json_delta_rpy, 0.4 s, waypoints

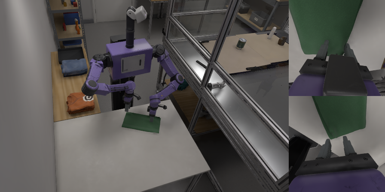R 312 -109 63, 21 -15 -97, 75 -61 26, 40. L 445 53 29, 0 0 -100, -82 57 0, 53. Base. Camera 1357 -528 1329, -63 34 -70, 41 91 7

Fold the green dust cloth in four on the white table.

{"right": {"position": {"x": 24.8, "y": -16.4, "z": 11.8}, "rotation": {"roll": 4.1, "pitch": 1.5, "yaw": -18.2}}, "left": {"position": {"x": -6.1, "y": -0.6, "z": 24.4}, "rotation": {"roll": 0.0, "pitch": 0.0, "yaw": 2.0}, "grip": 0.53}, "base": {"forward": 0.1, "left": 0.0, "turn_left": 0.0}}
